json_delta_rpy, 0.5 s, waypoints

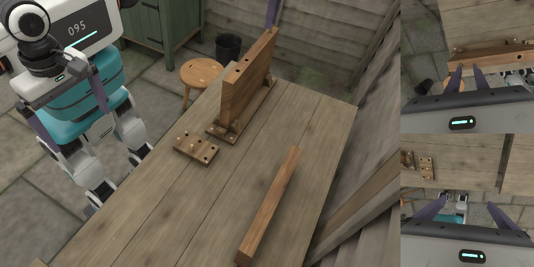R 310 -160 1124, 0 0 -100, 0 -100 0, 128. L 399 618 1052, 1 0 -100, 8 -100 0, 34. Base. Camera 762 -316 1596, -37 50 -78, 80 60 0

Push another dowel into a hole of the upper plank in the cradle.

{"right": {"position": {"x": 0.2, "y": 0.3, "z": -0.2}}, "left": {"position": {"x": -2.4, "y": 2.3, "z": -21.9}, "rotation": {"roll": -1.2, "pitch": 0.9, "yaw": 0.0}}, "base": {"forward": 0.0, "left": -0.1, "turn_left": 0.0}}
